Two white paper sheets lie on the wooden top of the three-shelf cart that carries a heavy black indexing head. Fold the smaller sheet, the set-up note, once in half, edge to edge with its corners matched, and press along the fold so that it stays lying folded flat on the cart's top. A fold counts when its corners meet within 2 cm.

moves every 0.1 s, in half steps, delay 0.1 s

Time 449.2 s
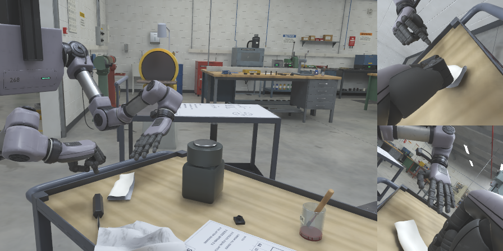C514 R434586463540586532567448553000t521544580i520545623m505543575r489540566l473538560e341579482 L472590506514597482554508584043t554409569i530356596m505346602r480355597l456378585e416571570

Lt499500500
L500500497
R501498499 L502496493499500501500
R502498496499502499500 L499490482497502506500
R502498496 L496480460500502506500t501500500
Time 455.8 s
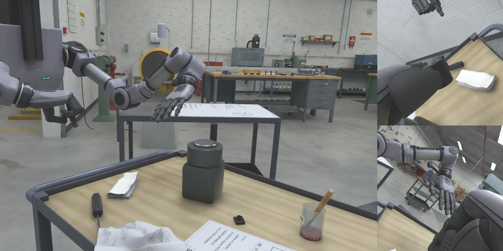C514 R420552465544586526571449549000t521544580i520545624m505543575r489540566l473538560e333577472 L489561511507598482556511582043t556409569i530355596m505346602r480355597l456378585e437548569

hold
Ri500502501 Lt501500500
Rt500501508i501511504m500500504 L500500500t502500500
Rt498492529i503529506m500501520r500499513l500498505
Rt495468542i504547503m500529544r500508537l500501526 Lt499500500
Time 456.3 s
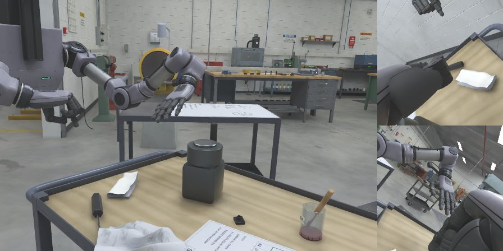C514 R420552465544586526570449549000t521545585i521551626m505543577r489540567l473537560e333577472 L489561511507598483556510582043t556409569i530355596m505346602r480355597l456378585e437548569

Rt495450533i504545499m500555544r497544553l496525546
Rt496453514m500552527r495561541l489555540
Rt499473501i502517496r496551517l488558517
Rt499488498m500516500r497528500 Lt501500500
Rr499512498l496517494 Lt502500500
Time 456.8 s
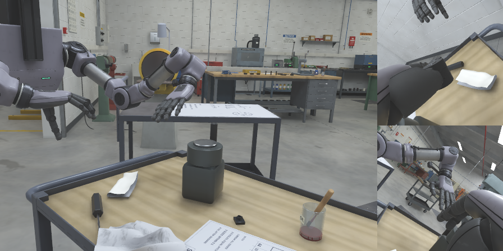C514 R420552465544586526570449549095t515490624i526603625m505598626r485598624l463591608e333577472 L489561511507598483556510582043t555409569i530355596m505346602r480355597l456378585e437548569

hold
Lt499501500
Rl500501499
hold
hold
Lt501499500
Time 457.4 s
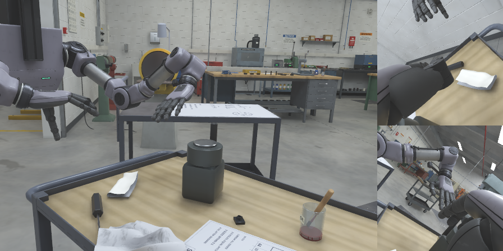C514 R420552465544586526570449549096t515487623i526606624m505606626r484606622l461600604e333577472 L489561511507598483556510582044t555410569i530355596m505346602r480355597l456378585e437548569

Lt502499500
hold
Lt499500500
hold
hold
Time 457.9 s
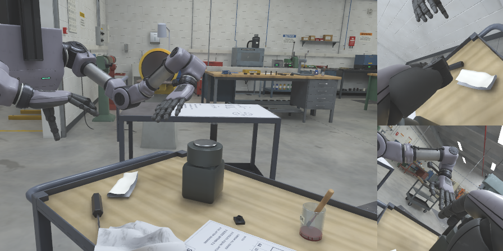C514 R420552465544586526570449549096t515487623i526606624m505606626r484606622l461599605e333577472 L489561511507598483556510582043t556409569i530355596m505346602r480355597l456378585e437548569

hold
Lt501500500
Lt502500500
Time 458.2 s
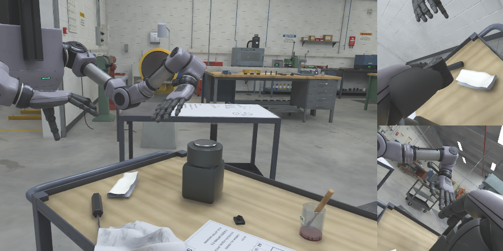C514 R420552465544586526570449549096t515487623i526606624m505606626r484606622l461599605e333577472 L489561511507598483556510582043t555409569i530355596m505346602r480355597l456378585e437548569

hold
Lt499500500
hold
hold
hold
Lt501500500
Lt502500500
hold
Lt499500500
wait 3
Lt501500500
Lt502500500
hold
Lt499500500
done
